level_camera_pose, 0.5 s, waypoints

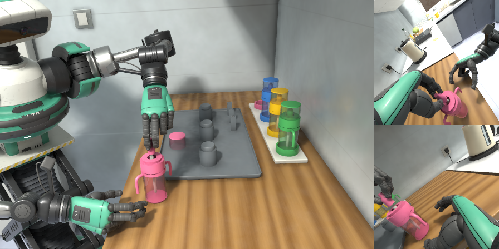R -166 470 618, 62 34 71, 76 0 -65, 74, tips 15 2 124, 23 91 125, 6 91 125, -10 40 66, -21 39 60. L -106 350 687, -5 100 -6, -13 5 99, 9, tips 15 -34 124, 24 -60 126, 5 -55 125, -10 -43 56, -22 -42 51. Base. Camera 516, -2 41 91, 100 5 0
R459617404562534571576500435074t500500500i500500500m500500500r500500500l500500500 L473587422495600494487505599009t500500500i500500500m500500500r500500500l500500500 B500500500

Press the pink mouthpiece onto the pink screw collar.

Rm500500499l500500501 L474591422495600494487506599000t503474489i497518493m500510495l501501500
